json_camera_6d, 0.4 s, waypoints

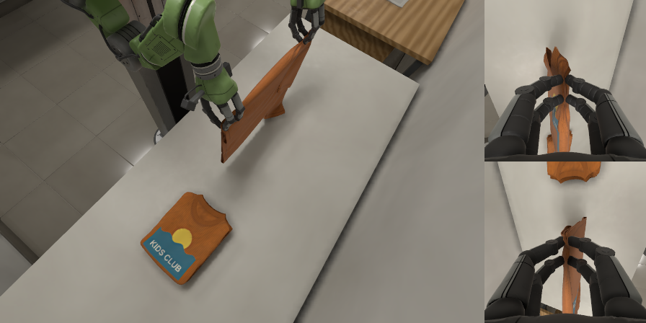R -38 -106 582, 19 53 82, -78 -42 46, 0, tips 18 -6 147, 18 11 147, -18 9 147, -18 -8 147. L 203 -400 718, 19 53 83, 78 43 -45, 1, tips 18 6 147, 18 -10 146, -18 -9 146, -18 8 147. Base. Camera 1622, 8 -36 -93
{"right": {"position": [-0.038, -0.106, 0.582], "rotation": [-0.592, 0.733, -0.335, -0.782, -0.423, 0.457], "gripper": 0.000, "thumb": [0.018, -0.006, 0.147], "index": [0.018, 0.011, 0.147], "middle": [-0.018, 0.009, 0.147], "ring": [-0.018, -0.008, 0.147]}, "left": {"position": [0.203, -0.400, 0.718], "rotation": [0.600, -0.729, 0.330, 0.778, 0.435, -0.454], "gripper": 0.001, "thumb": [0.018, 0.006, 0.147], "index": [0.018, -0.010, 0.146], "middle": [-0.018, -0.009, 0.146], "ring": [-0.018, 0.008, 0.147]}, "base": [0.000, 0.000, 0.000]}

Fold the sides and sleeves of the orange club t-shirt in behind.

{"right": {"position": [-0.013, -0.100, 0.549], "rotation": [-0.592, 0.733, -0.336, -0.763, -0.376, 0.525], "gripper": 0.000, "thumb": [0.018, 0.021, 0.129], "index": [0.018, -0.028, 0.121], "middle": [-0.018, -0.030, 0.120], "ring": [-0.018, 0.031, 0.119]}, "left": {"position": [0.228, -0.395, 0.685], "rotation": [0.599, -0.726, 0.337, 0.759, 0.382, -0.526], "gripper": 0.000, "thumb": [0.018, -0.022, 0.129], "index": [0.018, 0.027, 0.122], "middle": [-0.018, 0.028, 0.121], "ring": [-0.018, -0.030, 0.120]}, "base": [0.000, 0.000, 0.000]}
